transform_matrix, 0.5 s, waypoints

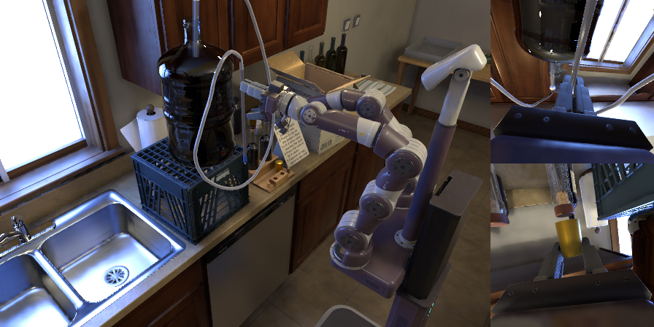R 685 -31 1245, 91 23 -35, -24 97 0, 35. L 448 269 1541, 97 19 17, -19 98 -1, 9. Base. Camera -273 1071 2012, 55 -61 -57, -74 -67 -1
right matrix: -0.343 -0.244 0.907 0.685 -0.089 0.970 0.227 -0.031 -0.935 -0.003 -0.354 1.245; gripper: 0.035
left matrix: 0.167 -0.192 0.967 0.448 0.022 0.981 0.191 0.269 -0.986 -0.010 0.168 1.541; gripper: 0.009
base: 0.000 0.000 0.000

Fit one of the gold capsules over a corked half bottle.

right matrix: -0.336 -0.244 0.910 0.683 -0.088 0.970 0.227 -0.032 -0.938 -0.004 -0.347 1.237; gripper: 0.029
left matrix: 0.167 -0.191 0.967 0.448 0.024 0.982 0.190 0.268 -0.986 -0.009 0.169 1.541; gripper: 0.000
